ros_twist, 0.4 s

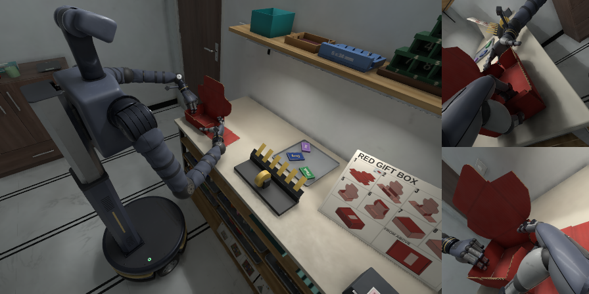R 542 -60 65, 4 99 -10, 100 -4 6, 96, tips 17 -25 118, 22 114 121, 19 127 119, -11 46 106, -19 34 61. L 561 141 46, 0 -15 -99, 5 99 -15, 12, tips 16 -35 124, 24 -63 125, 6 -62 125, -10 -41 59, -21 -40 54. Base. Camera -147 -823 807, 53 52 -67, 71 -70 2

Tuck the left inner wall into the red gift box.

right_twist: {linear: {x: 0.000, y: 0.000, z: 0.000}, angular: {x: 0.00, y: 0.00, z: 0.00}}
right_gripper: {position: 0.096}
right_thumb: {thumb_x: 0.006, thumb_y: 0.041, thumb_z: 0.017}
right_index: {index_x: 0.000, index_y: 0.000, index_z: 0.000}
right_middle: {middle_x: 0.000, middle_y: 0.000, middle_z: 0.000}
right_ring: {ring_x: 0.000, ring_y: 0.000, ring_z: 0.000}
right_little: {little_x: 0.000, little_y: 0.000, little_z: 0.000}
left_twist: {linear: {x: 0.000, y: 0.000, z: 0.000}, angular: {x: 0.00, y: 0.00, z: 0.00}}
left_gripper: {position: 0.007}
left_thumb: {thumb_x: 0.000, thumb_y: -0.005, thumb_z: 0.001}
left_index: {index_x: 0.000, index_y: 0.005, index_z: -0.003}
left_middle: {middle_x: 0.000, middle_y: 0.005, middle_z: 0.000}
left_ring: {ring_x: 0.000, ring_y: 0.000, ring_z: 0.000}
left_little: {little_x: -0.001, little_y: 0.000, little_z: 0.004}
cmd_vel: {linear: {x: 0.000, y: 0.000}, angular: {z: 0.000}}
